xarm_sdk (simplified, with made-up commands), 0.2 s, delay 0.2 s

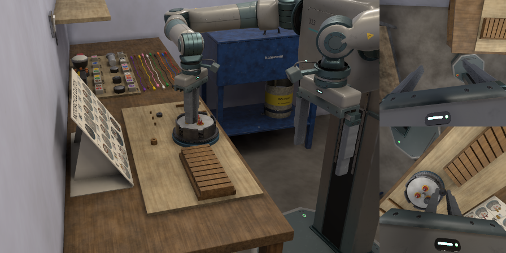R 510 -168 930, 1 0 -100, 86 51 1, 23. L 455 391 1080, 0 0 -100, 0 -100 0, 128. Base. Camera 1021 976 1552, -36 -81 -46, -91 41 -2
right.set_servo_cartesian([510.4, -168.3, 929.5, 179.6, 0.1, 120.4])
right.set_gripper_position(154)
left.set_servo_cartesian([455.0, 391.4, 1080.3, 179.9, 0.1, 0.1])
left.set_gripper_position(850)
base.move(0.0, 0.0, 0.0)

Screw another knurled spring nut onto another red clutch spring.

right.set_servo_cartesian([470.4, -199.8, 929.7, 179.9, 0.1, 140.3])
right.set_gripper_position(1)
left.set_servo_cartesian([455.1, 391.7, 1080.2, 180.0, 0.0, 0.1])
base.move(0.0, 0.1, 0.0)
